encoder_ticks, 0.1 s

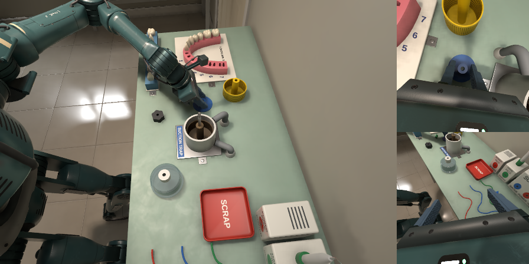R joints -11 44 42 144 -83 90 -39, 315 -258 161, 49 63 -60, 87 -41 28, 110. L joints 78 57 -89 108 -125 68 62, 534 266 22, 49 4 -87, 7 -100 -1, 34. Torso joints 362. Base. Camera 490 -208 609, 3 51 -86, 100 -9 -2
1922,2543,2529,3682,1103,3072,1610,110,2939,2698,1032,3280,624,2821,2752,34,362,0,0,2048

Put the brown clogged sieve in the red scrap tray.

1922,2543,2530,3682,1103,3072,1609,110,2974,2706,1056,3294,667,2860,2727,34,362,0,0,2048
